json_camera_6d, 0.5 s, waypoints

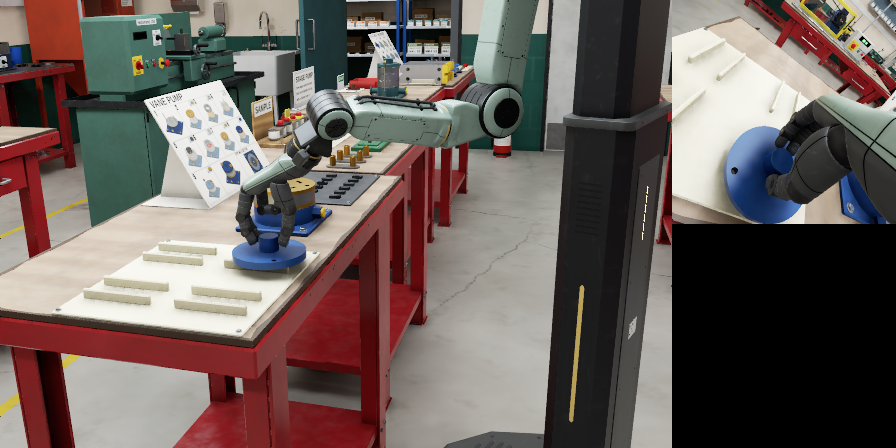R -127 22 1365, 2 95 30, -92 -10 38, 40, tips 19 26 149, 31 85 150, 8 84 150, -13 48 80. Base. Camera 490, -2 -95 -30
{"arm": {"position": [-0.127, 0.022, 1.365], "rotation": [-0.398, 0.285, -0.872, -0.917, -0.103, 0.385], "gripper": 0.040, "thumb": [0.019, 0.026, 0.149], "index": [0.031, 0.085, 0.150], "middle": [0.008, 0.084, 0.150], "ring": [-0.013, 0.048, 0.080]}, "base": [0.000, 0.000, 0.000]}

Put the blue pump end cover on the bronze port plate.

{"arm": {"position": [-0.127, 0.029, 1.368], "rotation": [-0.398, 0.284, -0.872, -0.917, -0.105, 0.385], "gripper": 0.017, "thumb": [0.020, 0.036, 0.148], "index": [0.031, 0.078, 0.150], "middle": [0.008, 0.076, 0.149], "ring": [-0.013, 0.048, 0.080]}, "base": [0.000, 0.000, 0.000]}
